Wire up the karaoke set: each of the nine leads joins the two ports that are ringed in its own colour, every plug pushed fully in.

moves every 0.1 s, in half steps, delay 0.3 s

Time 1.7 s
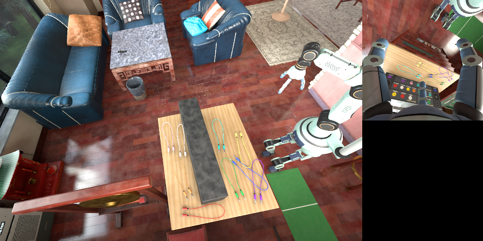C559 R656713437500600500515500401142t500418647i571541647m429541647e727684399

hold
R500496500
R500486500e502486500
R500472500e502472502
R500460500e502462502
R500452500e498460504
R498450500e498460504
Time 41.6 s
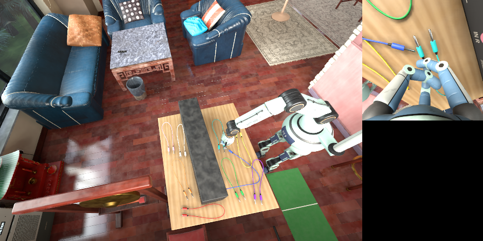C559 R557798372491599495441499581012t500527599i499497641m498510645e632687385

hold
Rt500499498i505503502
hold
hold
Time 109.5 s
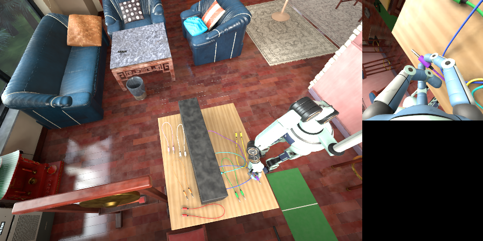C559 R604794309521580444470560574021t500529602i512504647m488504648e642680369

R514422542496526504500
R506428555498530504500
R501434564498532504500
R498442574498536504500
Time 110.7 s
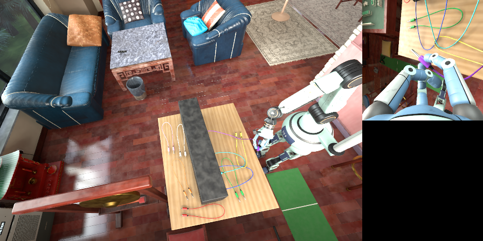C559 R602759353467576444525564573021t500529602i513504647m488504648e683650394

R465510597500542498500
R466516595500540496500
R464520595500538496500
R460524594500538496500
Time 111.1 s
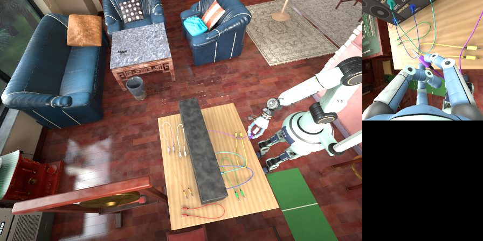C559 R595759375452576456548564560021t500529602i513504647m488504648e684650396

R458526592500536496500
R456532590500534496500
R454536588498534496500
R455538586498532496500
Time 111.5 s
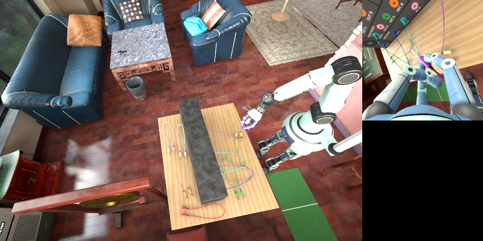C559 R586764396445578470564563544021t500529602i513504647m488504648e677652400

R453542583500530496500
R449546579500526496500
R448548575500524498500
R446552571500524500500
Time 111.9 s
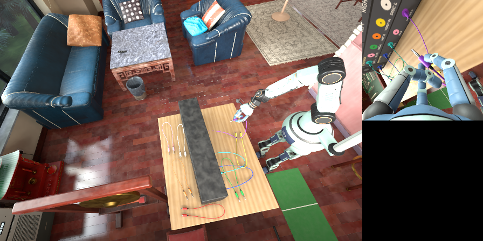C559 R576772415442579483575561526021t500529602i513505647m488504648e665657406

R445556564500520500500
R441560558500518498500
R440564550498516500500
R439568540500512500500
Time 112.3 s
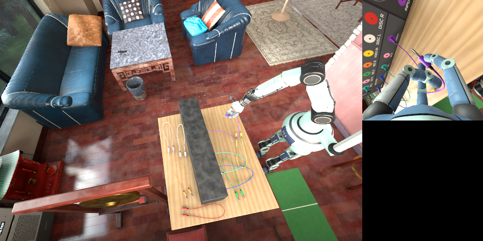C559 R565784431441580492579560512021t500529602i512505647m488504648e652667414

R438568530500510500500
R446560516500506502500
R455548505
R468534499
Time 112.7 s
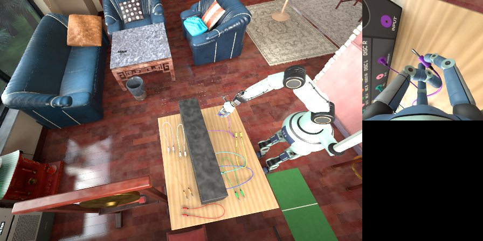C559 R552798441441581497581559503021t500529602i512505647m488504648e639682420

R480522498
R488514499
hold
R498502500
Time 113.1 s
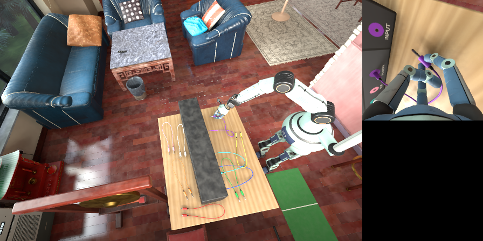C559 R545806442441581498580559503021t500529602i512505647m488504648e633690422

hold
hold
hold
Rt500499497i507504500m494504499
